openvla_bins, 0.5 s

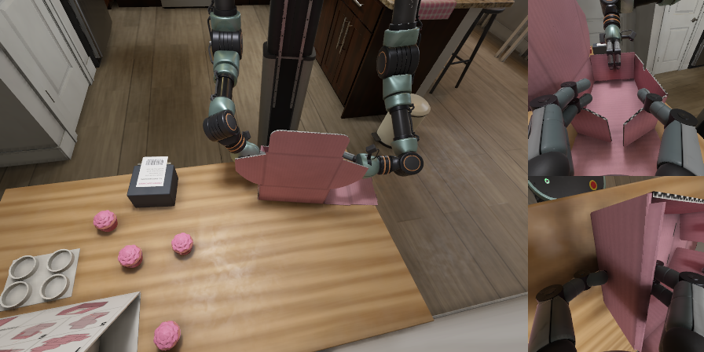R -5 -10 858, 48 53 70, 88 -26 -40, 24, tips 0 -19 127, 12 23 128, -12 23 128. L 204 -31 817, -99 2 12, 7 -74 67, 65, tips 0 40 146, 12 -43 147, -12 -42 147. Base. Camera 1506, 6 -58 -81

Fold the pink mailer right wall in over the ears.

127 132 132 129 112 140 3 128 133 126 128 124 127 128 124 127 128 128 128 128 128 128 142 128 128 128 128 128 128 128 128 128 128 128 128
